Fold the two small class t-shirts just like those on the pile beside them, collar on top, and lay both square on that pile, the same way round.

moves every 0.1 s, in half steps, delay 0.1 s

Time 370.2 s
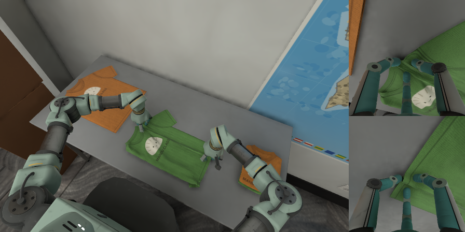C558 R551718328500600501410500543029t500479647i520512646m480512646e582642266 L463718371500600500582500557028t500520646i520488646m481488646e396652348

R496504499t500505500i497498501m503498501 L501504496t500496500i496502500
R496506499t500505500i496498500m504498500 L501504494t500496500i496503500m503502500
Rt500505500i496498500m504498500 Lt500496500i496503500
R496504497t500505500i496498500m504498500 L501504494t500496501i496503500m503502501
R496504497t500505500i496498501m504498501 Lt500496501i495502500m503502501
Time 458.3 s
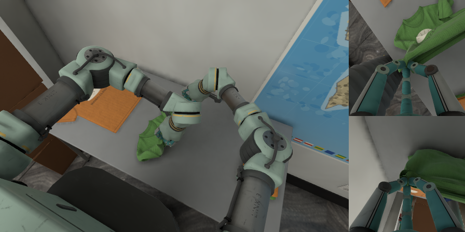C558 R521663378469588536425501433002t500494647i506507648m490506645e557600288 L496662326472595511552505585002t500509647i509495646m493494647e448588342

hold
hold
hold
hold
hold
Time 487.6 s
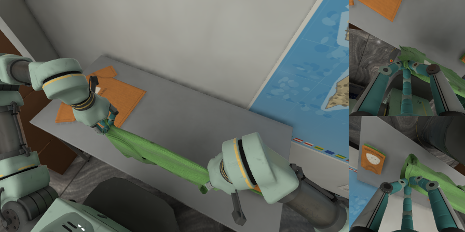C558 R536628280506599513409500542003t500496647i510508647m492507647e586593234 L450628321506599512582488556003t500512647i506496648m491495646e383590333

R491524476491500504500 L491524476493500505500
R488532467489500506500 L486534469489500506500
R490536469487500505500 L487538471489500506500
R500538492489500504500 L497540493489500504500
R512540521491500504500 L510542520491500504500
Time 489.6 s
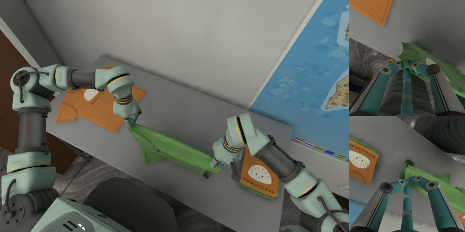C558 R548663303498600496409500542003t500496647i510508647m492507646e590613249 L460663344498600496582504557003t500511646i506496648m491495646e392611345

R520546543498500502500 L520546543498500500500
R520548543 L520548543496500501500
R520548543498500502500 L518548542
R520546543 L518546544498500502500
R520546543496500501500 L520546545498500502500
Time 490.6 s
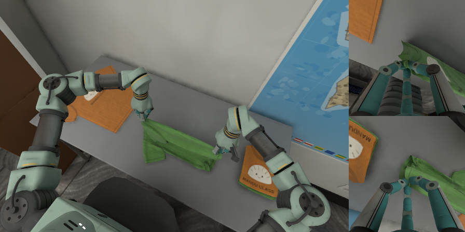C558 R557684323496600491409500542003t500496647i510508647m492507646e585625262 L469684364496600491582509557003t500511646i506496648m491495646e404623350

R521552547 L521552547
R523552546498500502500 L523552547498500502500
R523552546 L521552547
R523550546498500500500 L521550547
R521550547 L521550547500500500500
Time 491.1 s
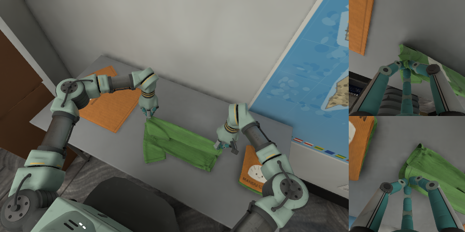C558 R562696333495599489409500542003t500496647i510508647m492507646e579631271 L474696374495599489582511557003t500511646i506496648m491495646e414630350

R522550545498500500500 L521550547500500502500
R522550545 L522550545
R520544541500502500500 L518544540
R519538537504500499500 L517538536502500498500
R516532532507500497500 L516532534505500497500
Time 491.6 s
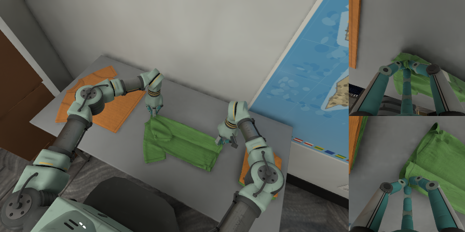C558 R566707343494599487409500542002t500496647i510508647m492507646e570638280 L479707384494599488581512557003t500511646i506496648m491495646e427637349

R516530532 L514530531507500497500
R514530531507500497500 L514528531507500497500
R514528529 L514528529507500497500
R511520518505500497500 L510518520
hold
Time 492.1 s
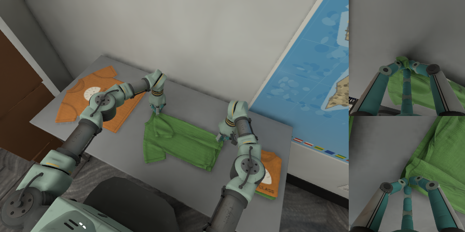C558 R570715351495599491409500542002t500496647i510508647m492507646e561644287 L483714392496599491582509557003t500511646i506496648m491495646e437643346

R500498498 L498498500
hold
hold
hold
hold
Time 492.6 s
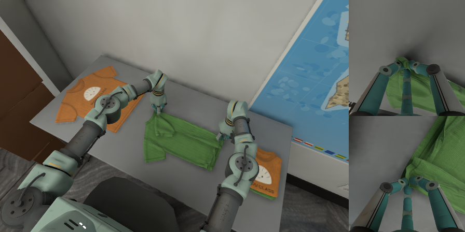C558 R571716353497600492409500542002t500496647i510508647m492507646e559645289 L484716394496600492582508557003t500511646i506496648m491495646e441644345

R497496493
R498496491
R498496491
hold
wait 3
R500498500505500497500 L498498500507500497500
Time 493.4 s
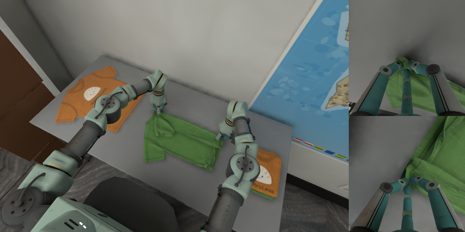C558 R571716353497600492409500542002t500496647i510508647m492507646e560645288 L484716394496600492582508557003t500511646i506496648m491495646e441644345

R503498507511502494500 L501498504511500494500
R506498511516502493500 L504498509516500493500
R508496512516500493500 L506498511516500491500
R507496514516500493500 L505498513516500491500
R507498514516500493500 L505498513516500491500
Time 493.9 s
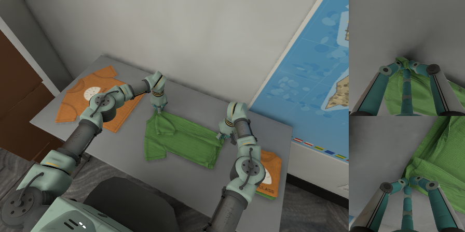C558 R572716355500600500409500542002t500496647i510508647m492507646e563645286 L485716396500600500582500557003t500511646i506496648m491495646e436644347

R505498515518500493500 L505498513516500493500
R507498514518500491500 L505498513518500493500
R507498516518500491500 L505500513518500493500
R507498514516500493500 L506498511516500491500
R504498509511500496500 L502498509511500494500
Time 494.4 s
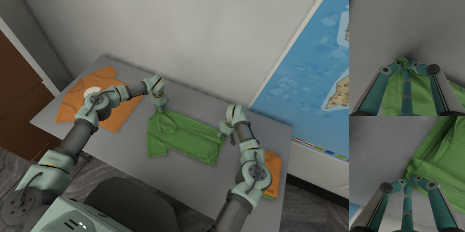C558 R574716360506599512409500542002t500496647i510508647m492507646e567645282 L487716400505599513582488557003t500511646i506496648m491495646e430644348

hold
hold
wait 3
R498496498
R500496498
R500496500
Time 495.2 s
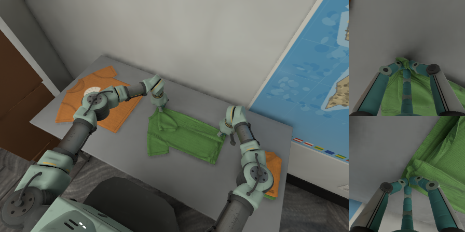C558 R575716361507599516409500542002t500496647i510508647m492507646e568646281 L487716402507598516581485556003t500511647i506496648m491495646e428644349

hold
R498496498
hold
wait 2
R502496500502500498500t500525483i471482478m527482478 L500496502502500498500t500477486i470518474m527515478
R505494505505500497500t500514490i481487486m517487486 L501494506505500497500t500486491i480512484m518510486
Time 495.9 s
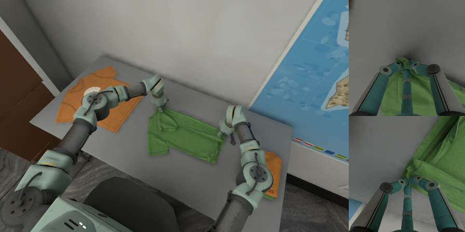C558 R575716361507599516409500542002t500496647i510508647m492507646e568646282 L487716402507598516581485556003t500511647i506496648m491495646e428644349

R507492507507500495500t500491498i500498496m498499497 L502492511507500495500t500504497i502499495m499499496
R506492509509500496500t500477499i514507499m483507500 L502492511509500496500t500517500i518490499m485490500
R506492509509502496500i517509500m481510501 L502492511509500496500t500519501i521488500m482488502
R506492509509500496500t500480500i517510502m482510502 L504492509509500496500t500516502i519489502m482489503
R504492509507500497500t500492500i508504501m492505501 L504492509507500497500t500506500i509495501m492495501
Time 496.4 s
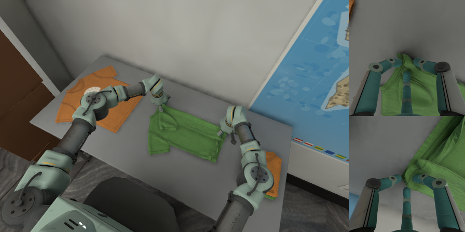C558 R576715364510597521410500543035t500475646i522513646m478513646e569646281 L488715405510597521581480555036t500528646i522488646m478487646e427645349

R505492507507500497500i502501500m498501500 L504492509507500497500t500501500i502498500m498499500
R506492509507500497500i499499500 L504492511507500497500t500499500
R506492509509500496500 L504492511509500496500t500499500i499500500
R507486507 L502488509
R505480505507500497500 L500482508507500497500
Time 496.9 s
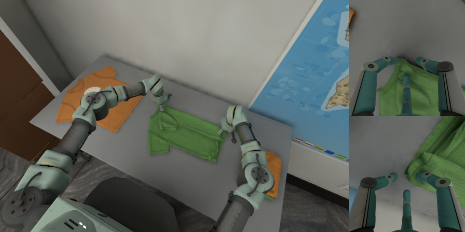C558 R578714366512596526410500543045t500470646i526515646m473515646e569646281 L489714408512596526580475554045t500531647i526484646m473484647e427645349

R505474503505500497500 L500474508
R505472503505500497500 L498472508505500497500
R505472503 L498472508
R505474505504500499500 L499474506505500497500
R505474505504500499500 L500472508
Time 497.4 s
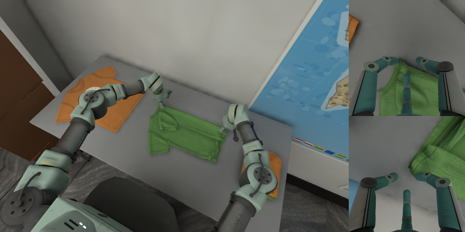C558 R580709368514595529410500543045t500470646i526515646m473515646e570644280 L489710410514595529580472553045t500531646i526485646m473484647e426643349

R505470503 L499470504504500499500
R501454496500500500500 L497450495500500502500
R496436489493500503500 L494428478495502503500
R486426477491500504500 L488416457491502504500
R478428465489500506500 L484422438489500506500
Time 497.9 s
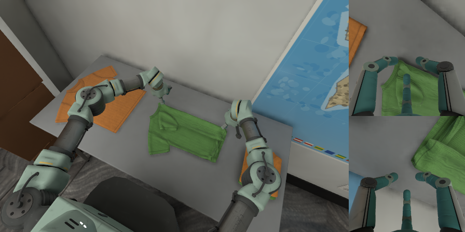C558 R580701368513595528410500543045t500470646i526515646m474515646e570640280 L489700409514595529580472553045t500531646i526485646m473484647e425638350

R473436452489500506500 L481436421487500505500
R470444445487502505500 L481448413487500505500
R468454438487502505500 L480458408487500505500
R464462436487500505500 L478466406487500505500
R462468433489500506500 L479472404487500505500
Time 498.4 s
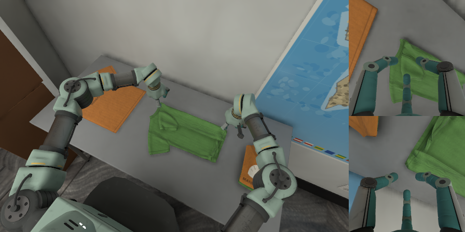C558 R575689358510597520410500543045t500470646i526515646m474515646e574630276 L486688393510597521581480555045t500531646i526485646m473484647e416627350

R463472431489500506500 L479476402486502507500
R461476429489500506500 L479478402486502507500e478492500
R459480429487500505500 L479482402486500507500e482490498
R461484429487500505500 L477486402487500505500e480498500
R461486429487500505500 L477488402489500506500e482494498
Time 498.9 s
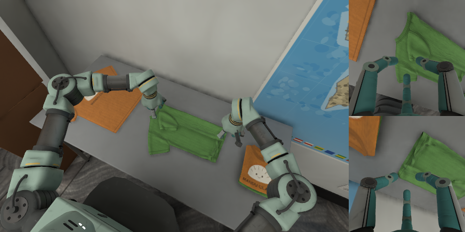C558 R567684343506599512410500543045t500470646i526515646m474515646e581625268 L481684372506599512582489556045t500531646i526485646m473484647e409623350

R461488429489500506500 L477488400489500506500e486498499
R460490427488500508500 L477490400489500506500e492494498
R459492429488500508500 L477492400487500505500
R463494431489500506500 L480494406487500505500
R473496452 L485496434
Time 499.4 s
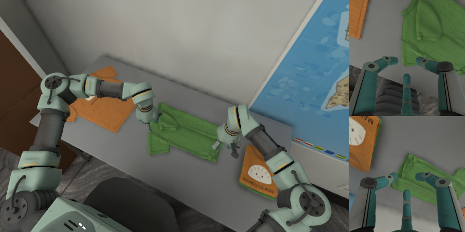C558 R558682328501600503410500543045t500470646i526515646m474515646e585623262 L477682351502600504582496556045t500531646i526485646m473484647e405621349

R485496474
R493496493498500502500 L496498489
hold
hold
R498498498
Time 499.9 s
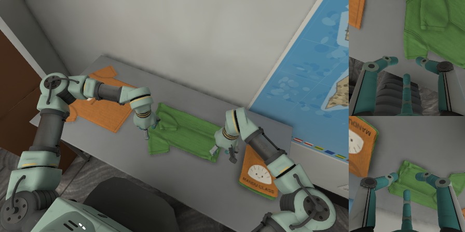C558 R556682324500600500410500543045t500470646i526515646m474515646e586622259 L475682345500600501582499557045t500531646i526485646m473484647e405621349

hold
R498502510502504498500t500491500i508505500m492504500 L506500509502498498500t500509500i508496500m493496500
R498506530507510497500t500483500i515509500m485509500 L519506528505490495500t500517500i515492500m485492500
R496512550511516498500t500483500i515509500m485508500 L531512547510484492500t500516500i515492500m485492500
R496514560515520497500t500490500i510506500 L539516559510480490500t500510500i510494500
R495516564517520497500 L541516561512480490500
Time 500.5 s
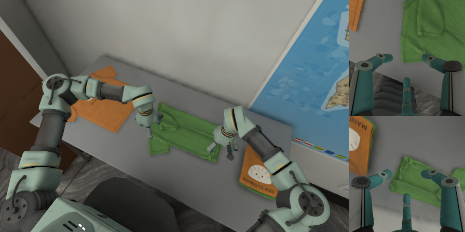C558 R556684329501600504413499549076t500453647i539523646m460523647e585624262 L479684350503600504579495561075t500546647i539478647m460477647e406622350

R494518562517520497500 L541516559512480490500
R494518562517520497500 L540516557512480490500
R494520560515520497500 L540518557512478490500
R496522560515520497500 L539520559513478488500
R496524560515520497500 L539522559513478488500
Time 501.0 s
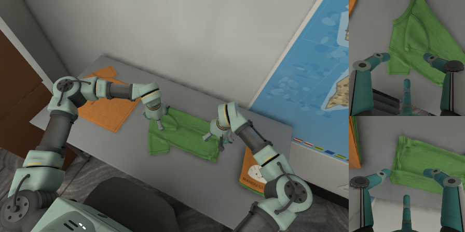C558 R555688343505599515421495561081t500452647i542524646m458524646e581628269 L488688363508599513568485572081t500548647i542476647m458476647e412626350

R494526560517520497500e473522533 L538524557513480488500
R494528558517520497500e473528531 L538526555512480490500
R495532554517520497500e473532531 L536530552512480490500
R496534552515520497500 L536532554514480491500
R496540550515520495500 L534538552512478490500
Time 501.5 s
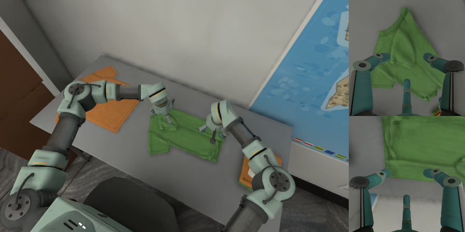C558 R554695356509596525430488571081t500452647i542524646m458524646e575634275 L496694376513597523555474580081t500548647i542476647m458476647e418632350

R494542548517520495500 L533542549512478490500
R496548542515518497500 L532548543512480490500
R497552536513516498500 L529554538510484492500
R496556528509510498500 L522560531507490493500
R496562520504506499500 L516564524
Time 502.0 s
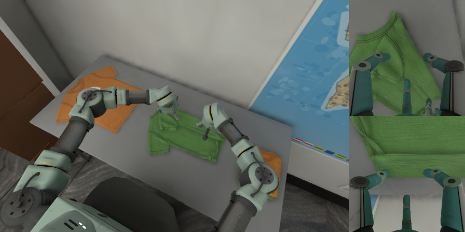C558 R554705366515593532440483578081t500452647i542524646m458524646e570642281 L503704386515594532541465584081t500548647i542476647m458476647e426640349

R498554510 L507558514
R499538504 L503540505
R500520500 L500522500
R500508498 L499512496
R498504498 L498506498
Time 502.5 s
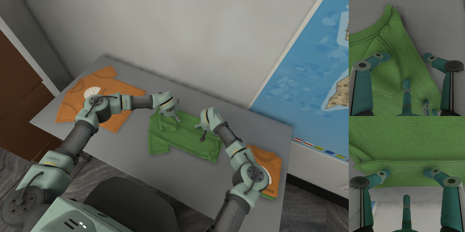C558 R553714369516593533441482579081t500452647i542524646m458524646e566649282 L505714389516593533540463584081t500548647i542476647m458476647e429648348

R499502496
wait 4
Lm500499500
Li501500500
hold
hold
Rt500499500
hold
R501498504 L502498502
R504498511 L504498509
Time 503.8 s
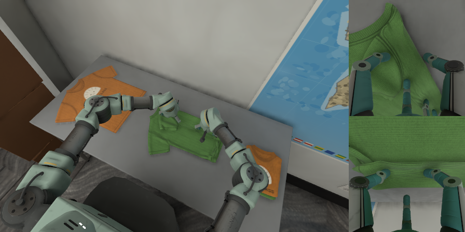C558 R553715368516593533441482579081t500451647i542524646m458524646e566650282 L505715389516593533540463584081t500548647i542476647m458476647e429649348

R507498518502500500500 L507498516
R507496518 L509498518
R507496518 L509498518502498500500i500499500
R507496518 L507496518
L504496511
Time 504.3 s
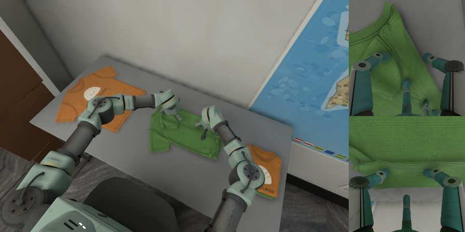C558 R555715372516593534441481579081t500451647i542524646m458524646e564650284 L507715393516593534540463584081t500548647i542475647m458475647e432649347

L501496506
hold
Li501500500
hold
Li500501500m500501500
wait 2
L500498500
Lm501500500
Rt500501500
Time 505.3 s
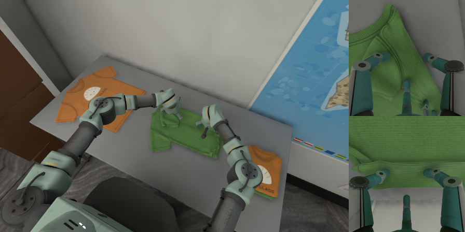C558 R555715374516593534441481579082t500451647i542524646m458524646e563650285 L507715394515593534539463584081t500548647i542476647m458476647e434649347

hold
hold
R498482500t500498500i502501500m498502500 L498482498t500503500i502499500m498499500
R498468498500498500500t500497500 L497468495500502500500
R500458492492490498500 L494458491495510505500t500502500m497499500
R502460480484482499500t500499500 L487460483491518513500m499499500
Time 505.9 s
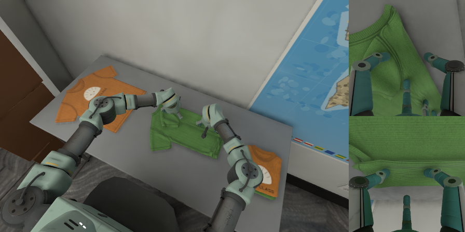C558 R555713374516593534441481579084t500450647i543525646m457525646e563649285 L507713395515593534539462584084t500550647i543475647m457475647e434648347

R506468471476474497500 L478470475486524520500
R506478460474472497500 L473478470485528522500
R507488456474472497500 L470490465485528524500
R507496455474472497500 L470496465485528522500
R507502455474472497500 L470502465485528522500
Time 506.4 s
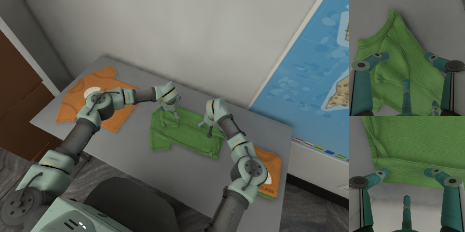C558 R557708368513597522429494570086t500449647i544525646m456526646e564643286 L503708390509597524557475579085t500551647i544475647m456474647e434641348

R507506455472472496500 L470504465485528522500
R507512456472472496500 L470510465485528522500
R504516460474474497500 L472516468485528524500
R503524466474474497500 L477524473485526522500
R501528474476476497500 L484530478486524520500
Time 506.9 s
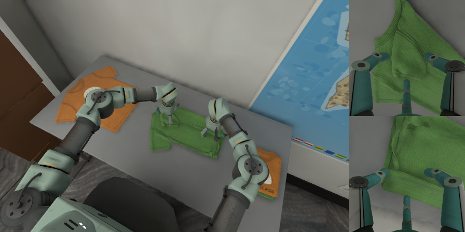C558 R558710358512599506416508553086t500449647i544525646m456526646e563640286 L497710383497599513574494567085t500551647i544475647m456474647e435639347

R502530482482482498500 L491530486491518515500
R500526490 L493526493
L497514495
L496506497
hold
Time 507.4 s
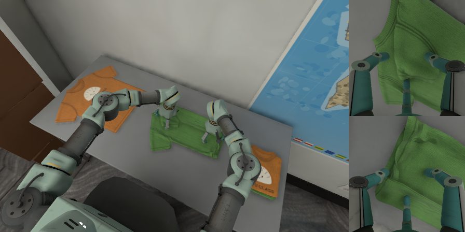C558 R559716355513599496410514542086t500449647i544525646m456526646e560642288 L495716380488599507582506557085t500551647i544475647m456474647e439641346

R498498498
hold
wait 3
L499494494
L502490490500498500500
R501498496 L505490485
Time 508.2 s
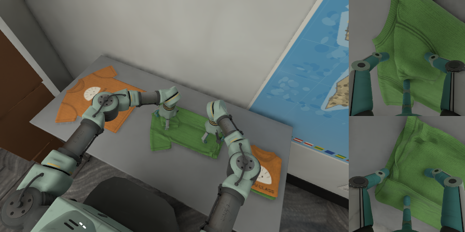C558 R559716355513599496410514542086t500449647i544525646m456526646e560643289 L495716380488599508582505557085t500551647i544475647m456474647e439641346

L508494481
L505502485
R498500498 L502506490
L499506496
hold
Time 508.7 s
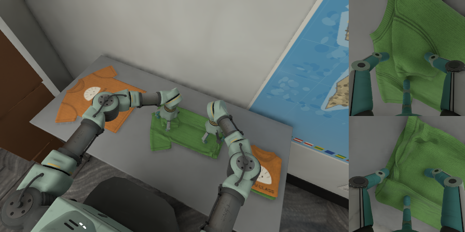C558 R559717355513599496410514542086t500449647i544525646m456526646e560643288 L496716377488599507581505558085t500551647i544475647m456474647e439641346

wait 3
L498498498
R499498496 L498500498
R499500496 L498502498
L498502498
hold
Lm500501500
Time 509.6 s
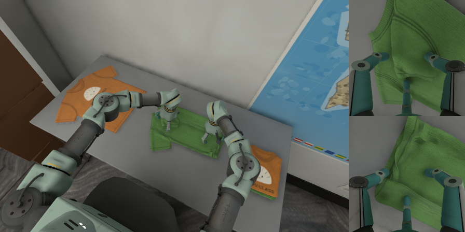C558 R559717355513599496410514542086t500449647i544525646m456526646e560643288 L496717377488599507581505558085t500551647i544475647m456474646e440641346

R498500498
Lm499501500
R498500498
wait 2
R499500496t500492500i509505500m492504500 L496500497t500509500i507496500m492496500
R500500492t500485500i517510500m484509500 L495500495t500518499i513492500m484492500
R500500490i518511500m482510500 L493500494t500520499i512493500m482491500
R500500488i517510499m485509499 L491500492t500516498m483491499
R500500488i512507498m491505498 L489502492
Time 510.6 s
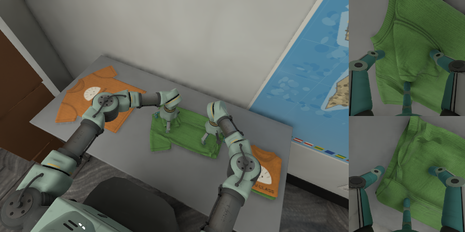C558 R559717354513599496410514542111t500437647i554532647m444532647e560643288 L496717377488599507581505558111t500566646i554469647m446469647e439641346

R500500488i508504498 L489500492m493496498
R498500487i504501499m498501500 L489500492t500500499m497498499
R498498487i501500499m501500500 L491498492t500498501m500499500
R498498487i499498500m503498501 L491498492t500491502i496502501m505502502
R500498488i498498500m504498500 L491498494t500486503i491505501m512506503
